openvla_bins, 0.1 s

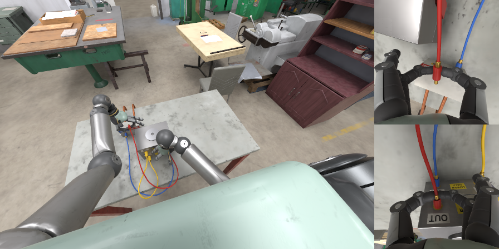R -109 157 733, -7 43 90, -94 27 -20, 3, tips 0 -11 128, 23 78 145, 0 9 130, -23 89 140. L -363 25 803, 28 59 75, -85 52 -9, 10, tips 0 16 127, 23 -79 145, 0 -12 129, -23 -87 142. Base. Camera 777, 0 -58 -82

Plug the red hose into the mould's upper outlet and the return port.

128 128 128 128 128 128 0 128 128 128 128 128 128 128 128 128 128 128 128 128 128 128 128 128 128 0 128 128 128 128 128 128 128 128 128 128 128 128 128 128 128
